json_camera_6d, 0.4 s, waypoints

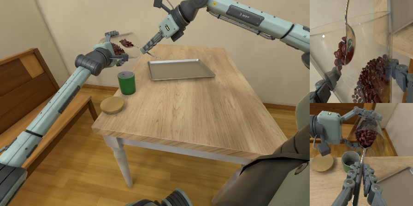R -35 -221 530, -68 30 67, 43 -58 69, 8. L -161 -262 605, 19 -58 79, 21 81 55, 96. Camera 385, 0 -77 -64
{"right": {"position": [-0.035, -0.221, 0.530], "rotation": [-0.594, -0.759, -0.267, 0.432, -0.581, 0.690], "gripper": 0.008}, "left": {"position": [-0.161, -0.262, 0.605], "rotation": [0.960, -0.059, -0.272, 0.206, 0.810, 0.549], "gripper": 0.096}}

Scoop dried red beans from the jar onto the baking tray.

{"right": {"position": [-0.032, -0.219, 0.529], "rotation": [-0.588, -0.763, -0.270, 0.431, -0.578, 0.693], "gripper": 0.005}, "left": {"position": [-0.164, -0.263, 0.606], "rotation": [0.961, -0.057, -0.271, 0.202, 0.810, 0.550], "gripper": 0.085}}
